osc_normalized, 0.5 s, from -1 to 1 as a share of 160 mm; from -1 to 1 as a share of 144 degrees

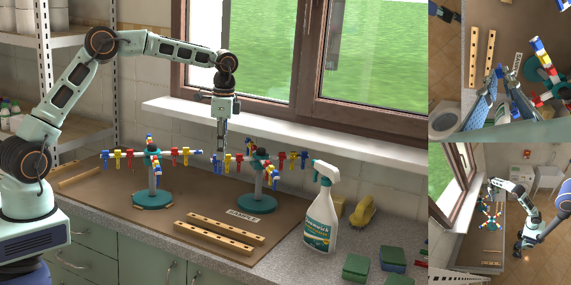R 584 -124 1152, 0 0 -100, 72 69 0, 13. Base. Camera -347 -1251 1695, 59 74 -33, 79 -61 4

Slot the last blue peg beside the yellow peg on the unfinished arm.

[0.172, 0.656, 0.249, 0.001, 0.000, 0.090, 1.00, 0.000, 0.000, 0.000]
